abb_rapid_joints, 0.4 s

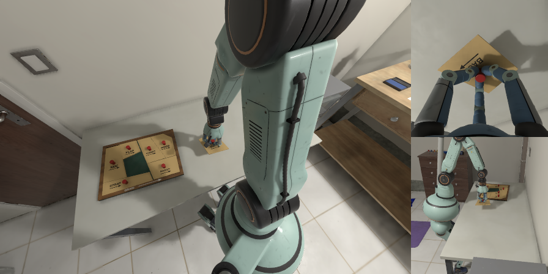R joints 22 8 140 7 24 -24, 261 -119 83, 0 -1 -100, 100 -8 0, 9, tips 0 -10 145, 11 7 146, -13 7 146. Torso joints 245. Base. Camera 25 161 680, 40 -38 -83, -69 -72 0
MoveAbsJ [22.2,8.1,139.7,6.9,23.7,-23.7], vmax, fine, tool0;
g_MoveTo 8.9;
Set_thumb [0.0,-9.8,145.4];
Set_index [10.7,6.9,145.5];
Set_middle [-12.9,7.4,145.6];
Set_torso [244.6];
Set_base [0.0,0.0,0.0];

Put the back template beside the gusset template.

MoveAbsJ [3.5,10.8,133.3,1.5,26.6,0.7], vmax, fine, tool0;
g_MoveTo 21.1;
Set_thumb [0.0,13.3,130.3];
Set_index [-19.4,-10.1,120.5];
Set_middle [17.4,-11.2,120.6];
